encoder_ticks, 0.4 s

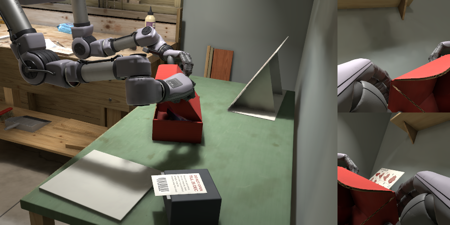R joints 26 5 77 78 -73 -52, 594 -81 155, 7 69 -72, 53 58 62, 20, tips 16 32 123, 23 70 125, 5 64 123, -11 41 63, -27 38 57. L joints -1 2 111 53 -47 -28, 535 126 156, 42 -56 -71, -76 22 -62, 23, tips 15 -30 123, 23 -70 125, 5 -65 123, -11 -40 65, -27 -38 59. Torso joints 694. Base. Camera 840 -1028 515, -26 88 -39, 95 31 5
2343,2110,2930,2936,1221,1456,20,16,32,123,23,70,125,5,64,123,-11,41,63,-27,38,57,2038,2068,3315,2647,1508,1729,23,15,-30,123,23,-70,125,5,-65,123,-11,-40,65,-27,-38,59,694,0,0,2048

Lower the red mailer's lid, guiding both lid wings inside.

2308,2140,2868,3051,1261,1304,0,17,47,118,21,53,120,5,53,121,-11,42,59,-27,38,54,1980,2093,3276,2798,1613,1546,0,18,-57,114,21,-48,119,5,-48,117,-11,-40,61,-27,-38,56,694,0,0,2048
